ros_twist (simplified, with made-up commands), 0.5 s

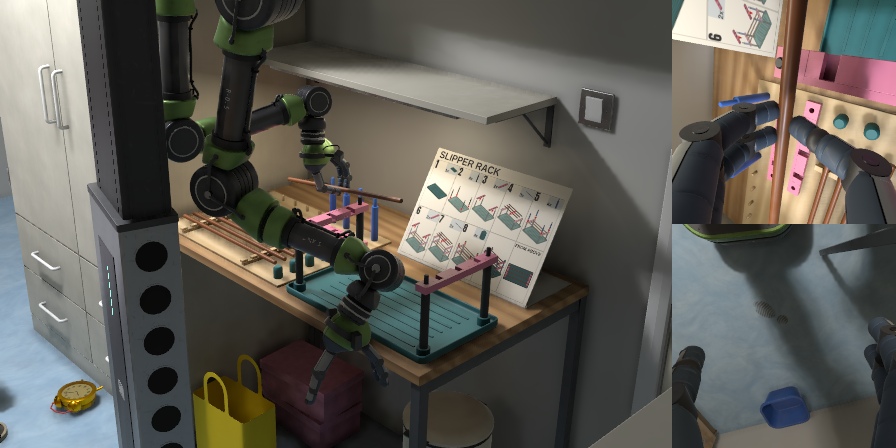R 153 -407 79, 0 0 -100, 100 0 0, 126, tips 0 -75 146, 12 74 147, -12 74 147. L 454 208 217, 54 2 -84, -80 -29 -52, 6, tips 0 12 145, 12 -11 146, -12 -11 146. Base. Camera -502 -1652 1007, 42 82 -39, 89 -45 0

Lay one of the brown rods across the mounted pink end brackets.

right_twist: {linear: {x: 0.001, y: 0.000, z: 0.000}, angular: {x: 0.00, y: 0.00, z: 0.00}}
right_gripper: {position: 0.126}
right_thumb: {thumb_x: 0.000, thumb_y: 0.000, thumb_z: 0.000}
right_index: {index_x: 0.000, index_y: 0.000, index_z: 0.000}
right_middle: {middle_x: 0.000, middle_y: 0.000, middle_z: 0.000}
left_twist: {linear: {x: 0.047, y: -0.237, z: 0.007}, angular: {x: 0.16, y: 0.05, z: 0.01}}
left_gripper: {position: 0.000}
left_thumb: {thumb_x: 0.000, thumb_y: 0.000, thumb_z: 0.000}
left_index: {index_x: 0.000, index_y: 0.000, index_z: 0.000}
left_middle: {middle_x: 0.000, middle_y: 0.000, middle_z: 0.000}
cmd_vel: {linear: {x: 0.000, y: 0.000}, angular: {z: 0.000}}
